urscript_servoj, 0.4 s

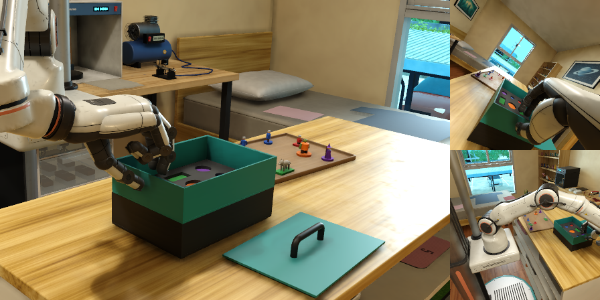R joints 33 55 65 -80 -123 95, 642 -129 984, 5 51 -86, 12 85 52, 24, tips 21 43 177, 34 89 178, 9 89 178, -14 56 91, -30 56 84. Torso joints 559. Base. Camera 1320 -712 1314, -63 72 -31, 74 67 6
servoj([0.5815, 0.9673, 1.1430, -1.3917, -2.1540, 1.6605])
rq_move(210)
set_thumb([0.021, 0.043, 0.177])
set_index([0.034, 0.089, 0.178])
set_middle([0.009, 0.089, 0.178])
set_ring([-0.014, 0.056, 0.091])
set_little([-0.030, 0.056, 0.084])
set_torso([0.559])
set_base([0.000, 0.000, 0.0000])

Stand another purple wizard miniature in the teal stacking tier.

servoj([0.5660, 0.8365, 1.2243, -1.3889, -2.1680, 1.7134])
set_thumb([0.021, 0.044, 0.177])
set_index([0.034, 0.088, 0.178])
set_ring([-0.014, 0.057, 0.093])
set_base([0.000, 0.000, 0.0004])
